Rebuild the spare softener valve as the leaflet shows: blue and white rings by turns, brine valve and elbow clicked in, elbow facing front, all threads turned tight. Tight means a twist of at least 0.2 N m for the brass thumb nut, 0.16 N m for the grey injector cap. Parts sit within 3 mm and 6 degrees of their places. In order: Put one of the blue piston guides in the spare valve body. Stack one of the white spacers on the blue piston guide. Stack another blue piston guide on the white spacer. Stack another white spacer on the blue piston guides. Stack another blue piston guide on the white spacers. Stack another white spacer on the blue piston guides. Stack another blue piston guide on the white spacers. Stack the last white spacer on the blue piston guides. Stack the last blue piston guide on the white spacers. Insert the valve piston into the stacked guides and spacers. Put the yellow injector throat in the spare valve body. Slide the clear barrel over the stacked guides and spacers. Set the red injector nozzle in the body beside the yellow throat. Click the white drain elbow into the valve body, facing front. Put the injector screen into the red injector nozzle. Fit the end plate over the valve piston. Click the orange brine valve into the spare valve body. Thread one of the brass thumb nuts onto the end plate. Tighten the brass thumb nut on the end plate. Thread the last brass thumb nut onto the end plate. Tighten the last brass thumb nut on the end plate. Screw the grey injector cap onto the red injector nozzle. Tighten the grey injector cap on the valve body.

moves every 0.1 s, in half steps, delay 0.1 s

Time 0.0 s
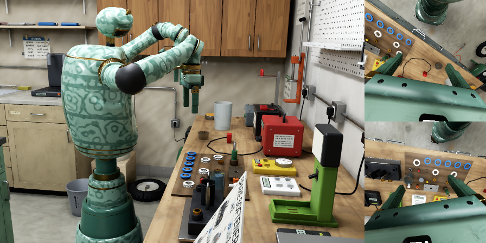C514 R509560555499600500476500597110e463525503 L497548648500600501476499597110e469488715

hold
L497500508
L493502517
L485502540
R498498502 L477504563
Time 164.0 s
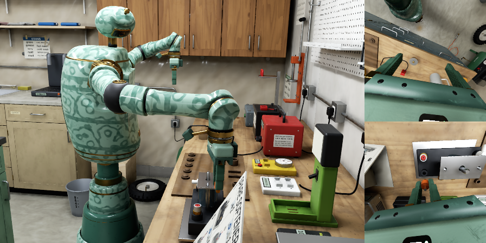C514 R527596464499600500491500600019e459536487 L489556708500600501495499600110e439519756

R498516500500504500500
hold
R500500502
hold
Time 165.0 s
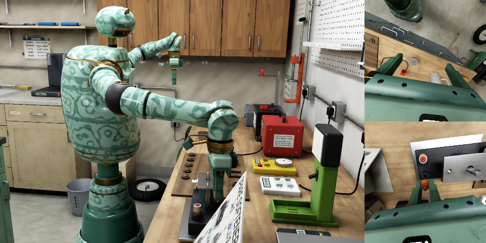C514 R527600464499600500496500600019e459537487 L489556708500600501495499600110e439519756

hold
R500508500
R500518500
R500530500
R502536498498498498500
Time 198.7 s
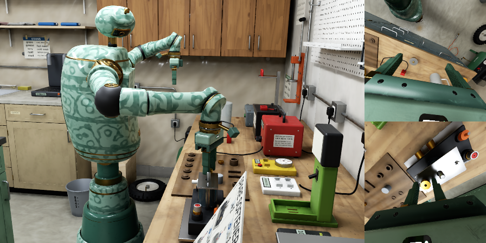C514 R523597500500600500462500408033e452538485 L489556708500600501495499600110e439518756

R500500500500394500500
R500498500500402500500
R498498500498436500500
hold
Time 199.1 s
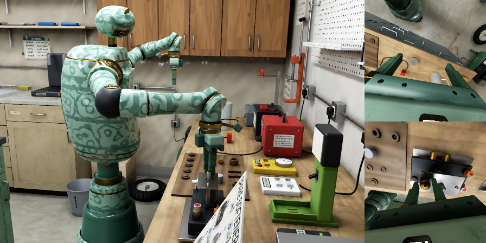C514 R523597500500600500537500407033e452539485 L489556708500600501495499600110e438518756

R500500500500496500500
R500500500500500500484
hold
R498500500500502500500
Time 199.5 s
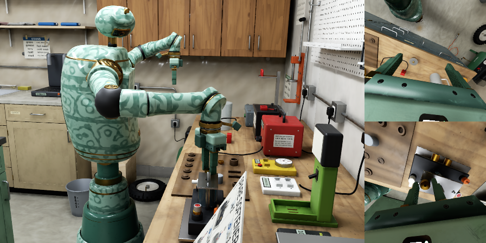C514 R523597500500600499547500412023e452539485 L489556708500600501495499600110e439518756

hold
R498500500500508500500
R500500500500544500490e500490498
R500500500500582500500
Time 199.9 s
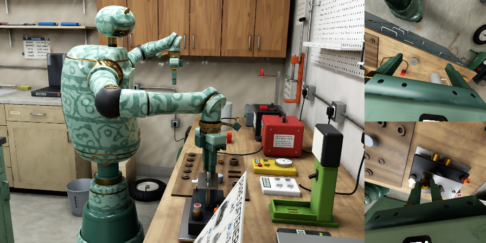C514 R523597500500600499545500411023e452539485 L489556708500600501495499600110e438518756

R498498500500602500500
R498498500500606500500
R498498502500608498500
R500498502500608498500
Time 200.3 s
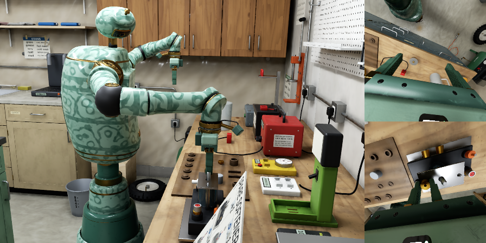C514 R523597500499600499479499402023e453538485 L490556708500600501495499600110e439519756

R500498502502606500500
R500498502502606500500
R500498502500608498500
R500498502500608498500
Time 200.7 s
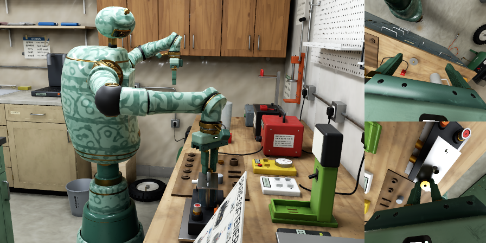C514 R523598500499600499416499446023e453538485 L489556708500600501495499600110e439519756

R499498504500606498500
R501498504502606498500
R501498504502606498500
R502498502500608498500
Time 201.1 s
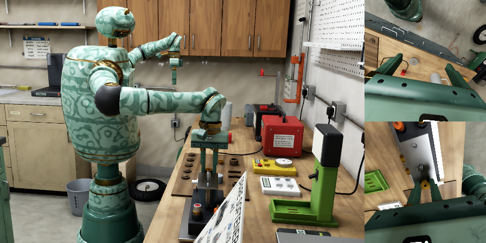C514 R523598500499600499402499521023e453537485 L489556708500600501495499600110e439519756

R502498502500608498500
R502498502500606498500
R504498503500606498500
R504498503500608498500
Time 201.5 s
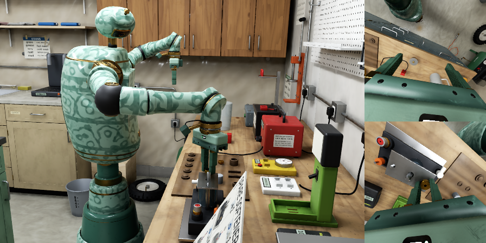C514 R522598500499600499446500584023e453537485 L489556708500600501495499600110e439519756

R504498503501608496500
R504498501500606498500
R504498501500606498500
R504498501498608498500e502492500
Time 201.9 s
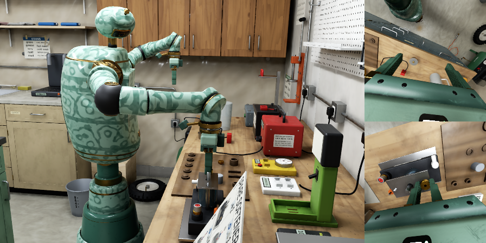C514 R522598500499600500521500598023e453537485 L489556708500600501495499600110e439519756

R504498501498608498500
R504498501500608498500
R504498499500606498500
R502498498500606498500
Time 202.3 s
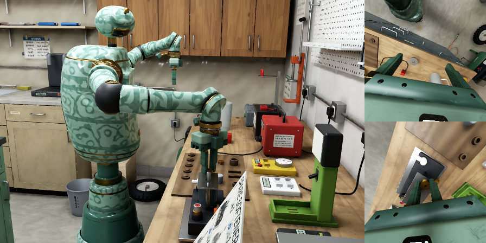C514 R523598500499600500584501554023e453536485 L489556708500600501495499600110e439518756

R502498498498608498500
R502498498498600498500
R502498498498564498500
hold
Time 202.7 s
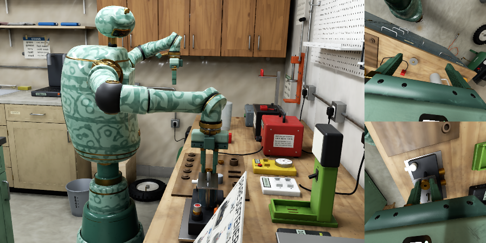C514 R523598500499600500598501481023e453536485 L489556708500600501495499600110e439518756

hold
hold
R500498498500500498510
hold
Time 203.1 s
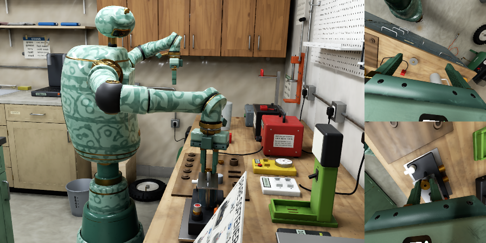C514 R523598500499600500595501470023e453536485 L489556708500600501495499600110e439518756

hold
hold
R500498502498476500500
R500498502498434500500
